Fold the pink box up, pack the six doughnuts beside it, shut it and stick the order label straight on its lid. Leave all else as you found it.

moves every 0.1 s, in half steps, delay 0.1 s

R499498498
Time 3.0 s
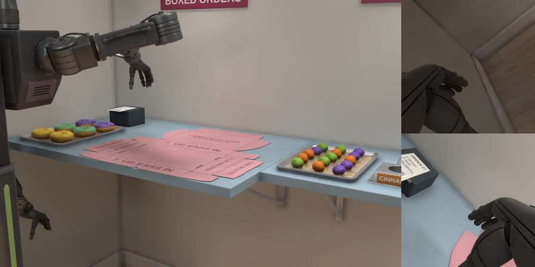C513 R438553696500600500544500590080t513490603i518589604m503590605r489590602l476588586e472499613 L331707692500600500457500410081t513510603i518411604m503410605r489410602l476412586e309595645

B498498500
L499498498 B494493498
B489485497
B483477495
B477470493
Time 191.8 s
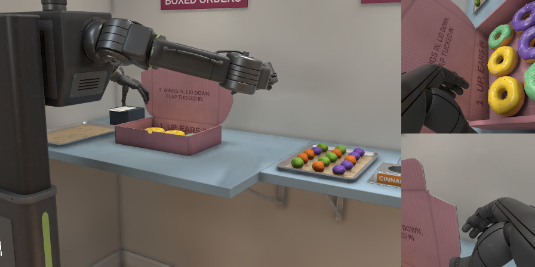C513 R531550647439557556547470583036t513515604i518564606m503564605r489564602l477566592e524526533 L434568691513596524401513505075t513505604i517417606m504418605r489418602l477421590e334529662

R497484521503532534500 L446468519527508480500i500510500m500505500r500504500
R497484521503532534500 L463470512517506480500t500495500i500503500m500504500r500505500
R497484521503532532500 L477474506507504481500t500490500i500503500
R497488515502522522500 L488476505502502480500t500496501i500500499r500503500
L493478504500500482500t500501500
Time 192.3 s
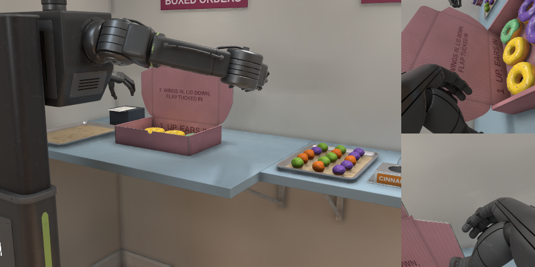C513 R531546653443539572573485566036t513515604i518564606m503564605r489564602l477566592e525522534 L423561696531586540405528513054t513495605i517429606m504429606r489430602l477428592e319524655

L495478504497500481500t500498500i500501500
L497478505496498480500t500499499
L496478508493496480500
L496478511492494478500t500497500
L499478511491492479500i500502500m500502500
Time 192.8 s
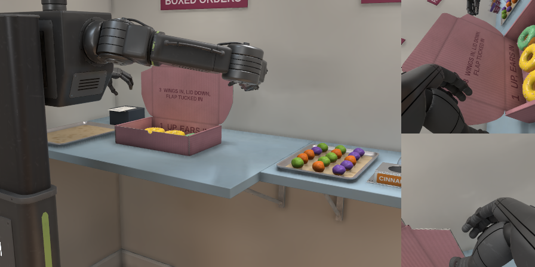C513 R531545654444537574576487564036t513515604i518564606m503564605r489564602l477566592e525521534 L423556698543582538410542511052t513495604i517430605m504430606r489430602l477428592e316523653

L500480513488492479500t500496500i500503500
L500482513484490477500t500499500i500501500m500501500
L502480514481488477500t500499500i500499500m500499500
L503482516477486475500
L503482519474484475500
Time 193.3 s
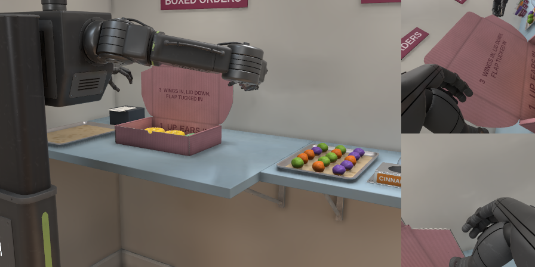C513 R531546654444537574576487564036t513515604i518564606m503564605r489564602l477566592e525521534 L423552701552578534417555501047t513491605i517432605m504431606r489430602l477428592e316524652

L503486519470484476500e508510504
L504486520467484476500e509508505
L504486520464484475500
L505488519462484477500
L504490517461484478500
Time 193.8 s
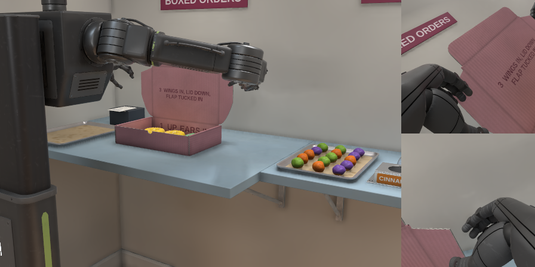C513 R531546654444537574576487564036t513515604i518564606m503564605r489564602l477566592e525521534 L425549705564574521430567474048t513491605i517431605m504430606r489430602l477428592e317527653

L504490517462484479500
L504492517461484481500
L505492519461486481500
L504494517459486482500
L504494517459488482500
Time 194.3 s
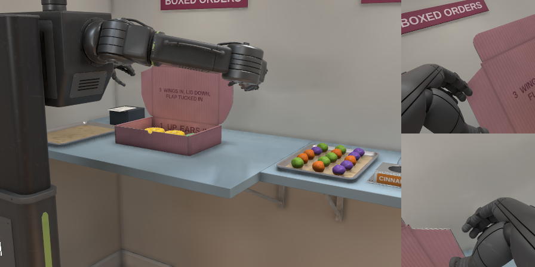C513 R531546654444537574576487564036t513515604i518564606m503564605r489564602l477566592e525521534 L426547709572569509443565450048t513491605i517431605m504430606r489430602l477428592e319527654

L506496516459488482500
L506496516459488482500
L506498516458488483500
L504496517459488485500
L504498517459488485500
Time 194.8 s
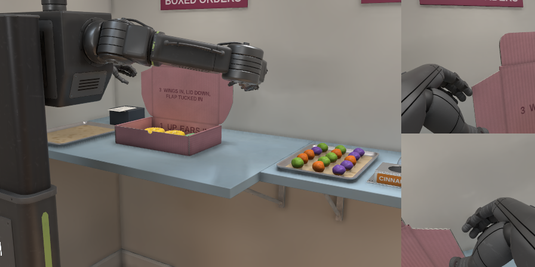C513 R531546654444537574576487564036t513515604i518564606m503564605r489564602l477566592e525521534 L428546713581558494458550424048t513491605i517431605m504430606r489430602l477428592e322525656

L504498515459488485500
L504500515457490486500
L506500516456490485500
L506500516456492485500
L506500516459492485500
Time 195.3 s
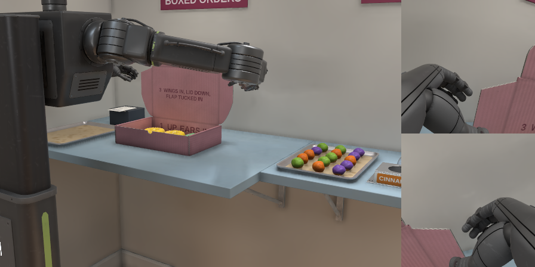C513 R531546654444537574576487564036t513515604i518564606m503564605r489564602l477566592e525521534 L429546716587547484468529410048t513491605i517431605m504430606r489430602l477428592e324523658

L502500512471494490500
L501498504
hold
hold
hold
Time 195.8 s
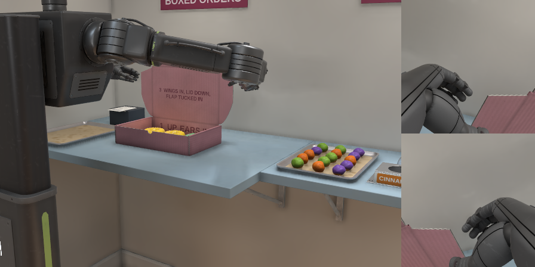C513 R531545654444537574576487564036t513515604i518564606m503564605r489564602l477566592e525521534 L430546718590537479473513405048t513491605i517431605m504430606r489430602l477428592e326523660

hold
hold
hold
L499498496
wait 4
Le504512499
Le506524498
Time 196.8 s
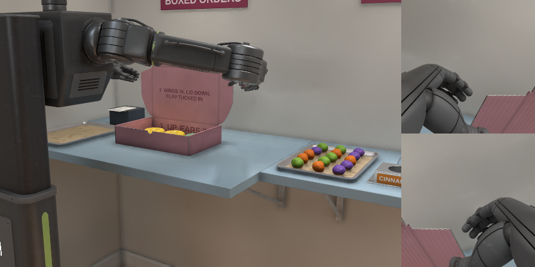C513 R531546654444537574576487564036t513515604i518564606m503564605r489564602l477566592e525521534 L430546718590537479473513405048t513491605i517431605m504430606r489430602l477428592e326523659

L500498497e506532495
Le505534493
Le509542492
Le509546490
Le513554487
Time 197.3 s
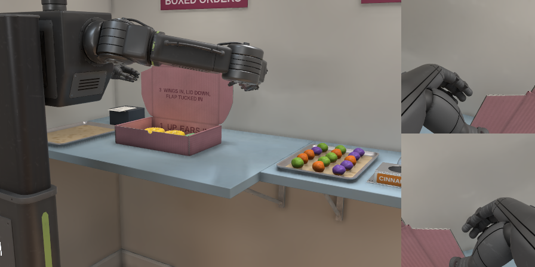C513 R531545654444537574576487564036t513515604i518564606m503564605r489564602l477566592e525521534 L431545718590538479473513405048t513491605i517431605m504430606r489430602l477428592e327530658

Le514546488
Re498512504 L499500498
Re496520501
Re494528499
Re493532501
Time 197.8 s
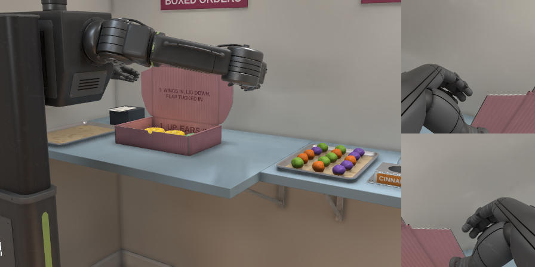C513 R531546654444537574575487564036t513515604i518564606m503564605r489564602l477566592e524523533 L431546718590537479473513405048t513491605i517431605m504430606r489430602l477428592e328536656

Re491538502
Re488546502
R497500500t500502500i500497500m500498500r500498500l500499500e485552504 L500498497t500499500i500502500m500502500r500502500l500501500
R486508514t500505500i500494500m500495500r500495500l500495500e486544517 L519506495t500496500i500505500m500505500r500505500l500504500
R473516533i500493500m500495500e488530536 L542516488m500505500r500505500
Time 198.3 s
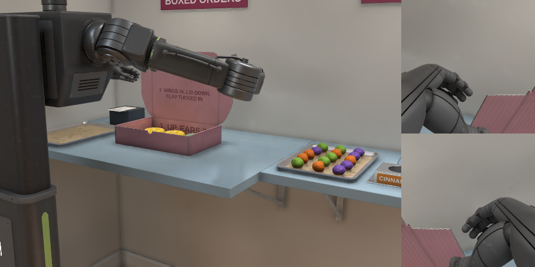C513 R530546654444537574576487564032t513516604i518561606m503562605r489562602l477564592e522532534 L431546718590537480473513405045t513490605i517433605m504432606r489432602l477430592e328536656

R463522546t500504500i500493500m500494500r500495500l500495500 L558522486t500496500i500505500m500506500r500505500l500504500
R463520546t500504500i500493500m500494500r500495500l500495500 L558522486t500496500i500505500m500506500r500505500l500504500
R473514533500500500500t500504500i500499500m500494500r500495500l500495500 L539514488t500496500i500505500m500506500r500505500l500504500
Rt500504500m500494500r500495500l500495500 L521506491t500495500i500506500m500506500r500505500l500504500
R491500502t500504500m500494500r500495500l500495500 Lt500495500i500506500m500506500r500505500l500504500
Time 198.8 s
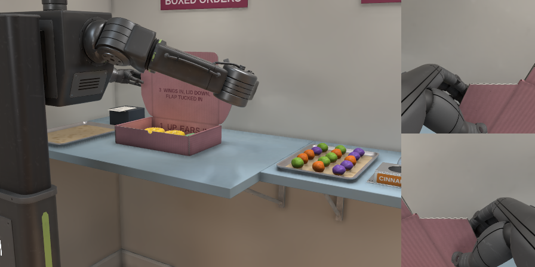C513 R525550663444537574575487564019t513522604i518554606m503554606r489555602l477557592e521535541 L441550716590537479473513405032t513484605i517440605m504440606r489439602l477435592e334538658

Rt500504500m500494500r500495500l500495500 Lt500495500i500506500m500506500r500506500l500504500
Rt500504500m500494500r500495500l500494500 Lt500495500i500506500m500506500r500506500l500504500
Rt500505500m500494500r500495500l500494500 Lt500494500i500506500m500506500r500506500l500504500
Rt500505500m500494499r500495500l501494500 Lt500494500i500506500m500506500r500506500l500504500
Rt500505500m500499499r500495500l501494500 Lt500495500i500506500m500506500r500506500l500505500
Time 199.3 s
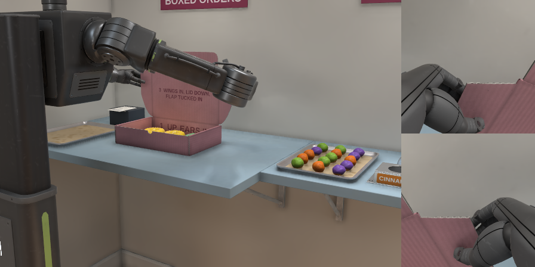C513 R524550663444537574575487564010t513528605i518556606m503545606r489547602l476548592e521535541 L442550716590537479473513405015t513477605i517449606m504450606r489448602l477442592e335538658

Rt500505500r500495500 Lt499494500i500506500m500506500r500506500l500505500
Rt500504499i500496499m501497499r500497500l500499500 Lt499494500i500506500m500506500r500506500l500505500
R493500495498506501500t502518493i499488497m501493498r501497499l501498499 L498500494500492500500t500494499i500505499m500504499r500506500l500505500
R488500492500514503500t504529484i499482494m501490496r501496498 L496500485497484500500t500494499m500501499l500505500
R480502485499526506500t504533480i499483493m501490494r501495497l501497499 L497500474496476498500t500494498i500504499m500503499r500506499l500508500
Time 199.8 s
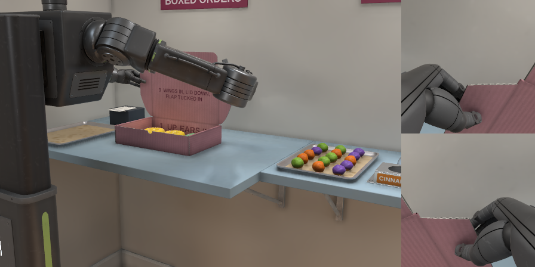C513 R524550662446538575577487562000t513533604i517545603m504543606r490544603l477545592e520537540 L442550715591538483477512404001t513469605i517456606m504456606r489456603l477450592e334538658

R476500481501536507500m501487493r501493497 L493500467495466497500t502481492i499511496m500507497r501504498l500510500
R475500476502546509500t504530483 L492500465495456494500t504470484i498518491m501511494r502507497
R475500476502548509500m498486492r501494497l501497499e422612503 L489500468495450494500t506467480i498521489m501512493r502508496l501503499
R475502476504550507500t504529483r501493497e418598514 L489500468495450494500l502504498
R472502479502548506500l501497499 L492500468496452495500r501507497
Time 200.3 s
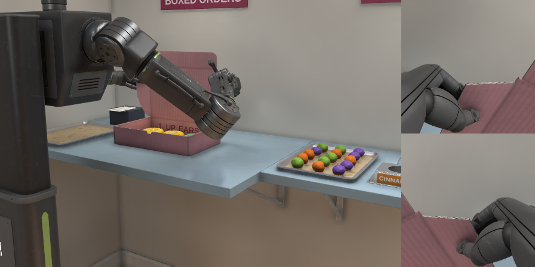C513 R519550658469535588592490537000t513534603i517544603m504543606r489544602l477545592e507559539 L440550710593535509506509401000t512467604i518458605m504458605r489457603l477456593e338559645

R469504482501548504500 L495502465497452497500
R468504483500548503500 L499504462499452498500m501510494l502504499e574570439
R463506484501548502500 L502506459499450498500e581562438
R459508488503548503500 L507506458500452497500
R454510491504548502500 L514508457499452496500
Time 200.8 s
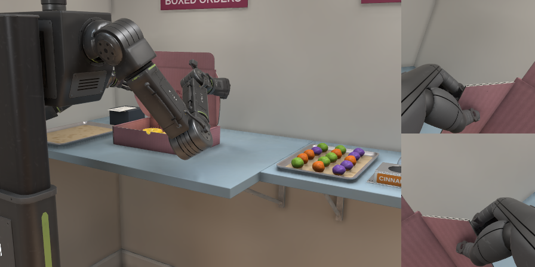C513 R514551655501534594600491502000t513534603i517544603m505543606r489543602l477544592e488573546 L438551703585534541540509409000t512467604i518458605m501458605r489458603l477457593e352573632

R449510498505548503500e403536555 L521510454501454494500
R448514497504542502500m500485491 L522514451501458494500e577528446
R448518494504534502500 L519518448502466496500t504468481l500502499e554520455
R452528480504520502500 L505528446500478497500e518518456
R453538466504510502500 L491538442500490497500t503468482i498523488e488518451
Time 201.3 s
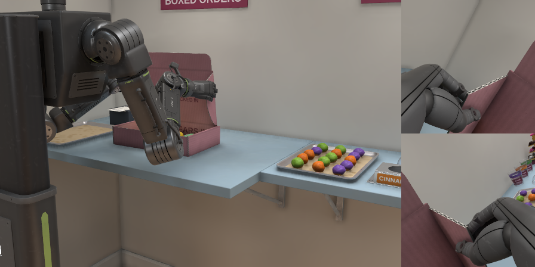C513 R506552653527531591596491474000t514534603i517545603m503544606r490541601l478542591e474578553 L440552695571530563564509424000t513467604i518456606m501458605r489460602l478460591e364579622

R459550456505502503500 L483550442499498496500
R462560454505498503500t502528484i500487494m502483490r500497499 L480560444499502496500
R465566458505498503500 L480566451498504494500t502470483i498526487m503512494
R471570465505498503500 L483572457498504494500
R474572472505498506500t499527484r501497499 L486576465496502493500e457506455
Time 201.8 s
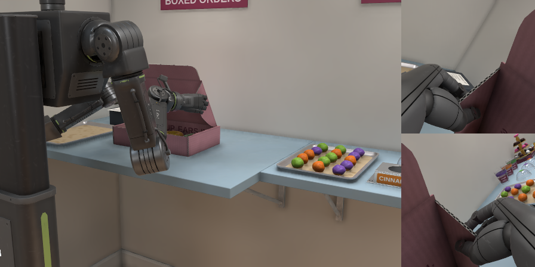C513 R499562642531526591595493470000t517535603i520546603m502543606r489540602l478542591e466582542 L434562684570525567567507426000t515465603i518454607m503456606r489460602l477461591e358582610

R478574477505498506500 L489578471495502494500
R482558484 L493562480496502495500t500470483i498526486m500513492
R488534492501496504500e499500480 L497538487
hold
Rt498527485m503483490r500498499
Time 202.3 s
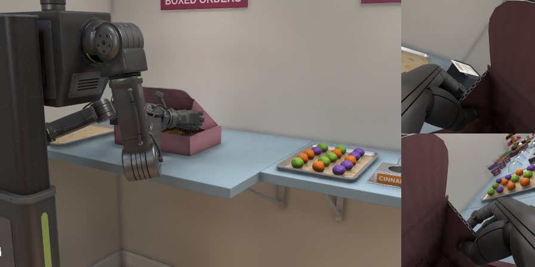C513 R496574638531523592595496469000t516535603i520547603m502543606r490540602l477542591e461584533 L431573680571522567568505427000t515466604i518455606m505456606r489460602l477461591e351583602

hold
Rt499524488i496487494m502486492
R497502503498498501500t499511496i498495498m501494497r500499500
R498502501t501500500i501501500m499500500r500501500 Lt499470483i498524487
R502500499500500500500t500499500m499501500l500501500
R502500496t500498499i502502500m500502499r500502500l500503500
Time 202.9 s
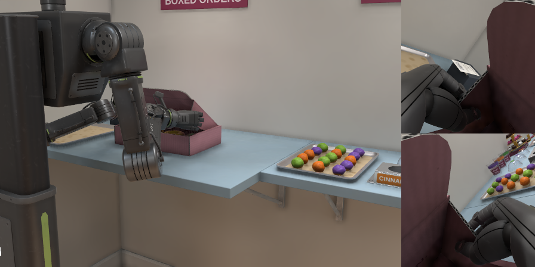C513 R496574638530523592595497469000t516533604i519547603m502544607r489541602l478542591e462583532 L431573680571522567568504427000t514466604i518455606m505456606r489460602l477461591e351583602

R498498488t500498499i501502500m500502499r500503500
R492498475t500496500i501505500m500504499r500504500l499505500
R479496450t498490501i501513501m500512499r500517500l499512501
R469494422i499513501m501513498r501515499l499510501e490492425
R484488412498494491500t498493501i498507502m502511499r502513498l499508501e513482406
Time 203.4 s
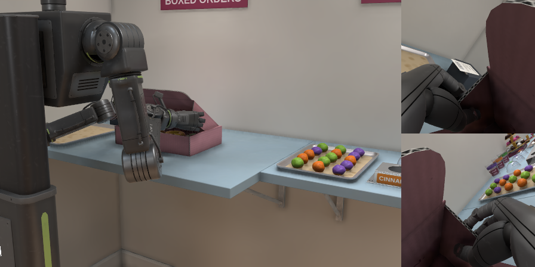C513 R494573632530523592595497470016t515527604i521557604m502554605r489553603l477551592e460583525 L431574680571523567568504426000t514467604i518456606m505457606r489459602l477461591e351583602

R516482416493488482500t498496501i497500501m501503500r501503499l500506500e549470402
R545474432488480473500i498497500m501498500r500499500
R556468446484476469500t499499500i498496500m500497501
R549452465485474466500
R533438480486476465500l500501500
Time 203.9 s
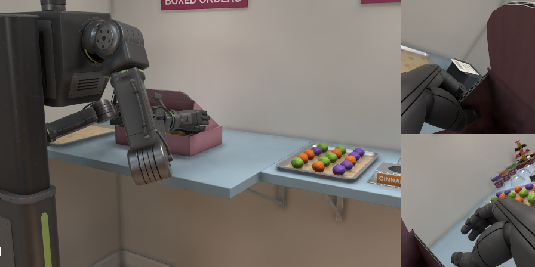C513 R498569618524526594596483480025t513521605i518559605m503559605r490559602l477559592e471577508 L431574680571523566567504426000t514467604i518456606m505457606r489459602l477461591e351583602

R520430493495478463500e572452474
R513430500506480461500e557460481
R510434502514480460500e547464484
R507434502514480460500e541464484
R501438504509476461500e545458486
